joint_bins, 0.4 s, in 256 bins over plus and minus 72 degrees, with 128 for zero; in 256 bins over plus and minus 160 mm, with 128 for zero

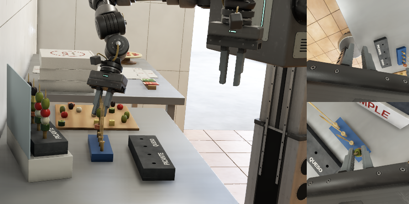R joints 87 40 -114 118 -40 -30 -65, 511 -169 106, 38 32 -87, 64 -77 0, 18. L joints 131 43 -127 129 -66 19 -154, 421 300 299, 0 0 -100, 57 -82 0, 20. Torso joints 841. Camera 1108 1099 490, -51 -83 -24, -86 51 7

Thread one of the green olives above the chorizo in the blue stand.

124 128 128 125 131 127 124 35 128 128 128 128 128 128 128 47 128
